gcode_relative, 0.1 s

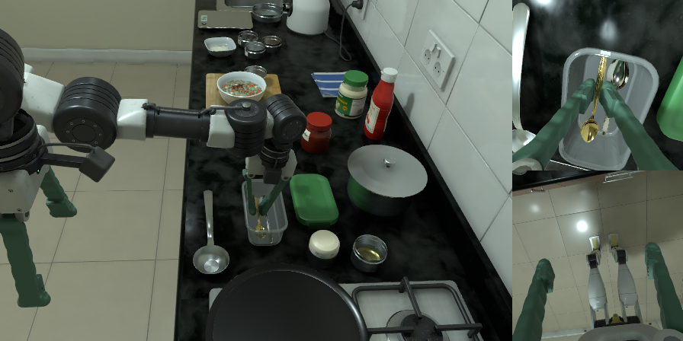R 433 12 304, 0 0 -100, 0 -100 0, 124. L 742 340 28, -13 -1 -99, 99 3 -13, 7. Camera 640 -357 765, 10 74 -66, 100 -8 6

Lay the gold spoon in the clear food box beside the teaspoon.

T2 G91 G1 X-0.9 Y0.0 Z-0.3 A0.0 B0.0 C0.0 S21.9
